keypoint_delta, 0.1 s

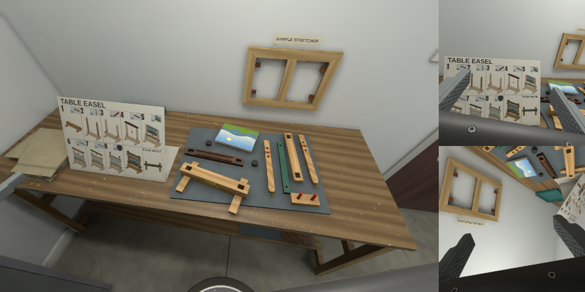R 437 246 235, -48 50 72, -68 31 -67, 110. L -464 320 220, 29 7 95, 95 13 -30, 110. Base. Camera 696, 0 75 66, 100 0 0

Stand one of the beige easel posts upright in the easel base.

R500500500 L500500500 B500500511
